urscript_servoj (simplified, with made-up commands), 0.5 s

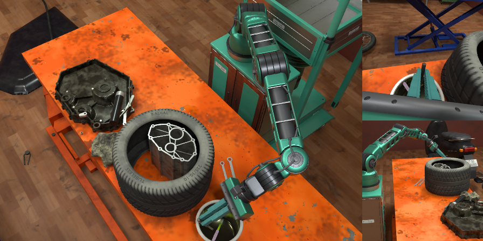R joints -52 67 12 45 66 25 20, 939 486 191, 68 -22 -69, -31 -95 0, 10. Camera 1283 807 1395, -35 -47 -81, -80 60 1
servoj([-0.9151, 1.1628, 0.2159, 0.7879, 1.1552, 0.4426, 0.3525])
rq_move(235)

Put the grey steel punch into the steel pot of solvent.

servoj([-0.8848, 1.2095, 0.2763, 0.8125, 1.1053, 0.4555, 0.4078])
rq_move(255)
